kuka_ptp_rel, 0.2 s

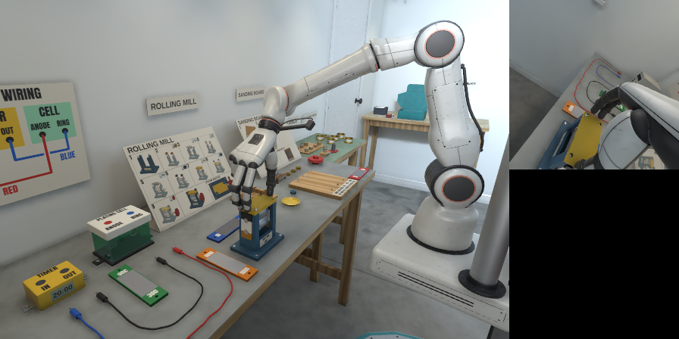R joints -24 10 107 25 68 -112, 472 331 160, 0 1 -100, -8 100 1, 101, tips 21 5 177, 34 128 178, 9 127 178, -14 57 93, -30 55 83. Torso joints 498. Base. Camera -59 928 527, 63 -70 -33, -74 -67 0

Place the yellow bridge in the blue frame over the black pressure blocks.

GRIP(104.7)
SET_index({index_x -0.2, index_y -1.1, index_z -0.1})
SET_ring({ring_x 0.2, ring_y -0.5, ring_z 1.5})
SET_little({little_x -0.3, little_y -0.2, little_z 1.4})
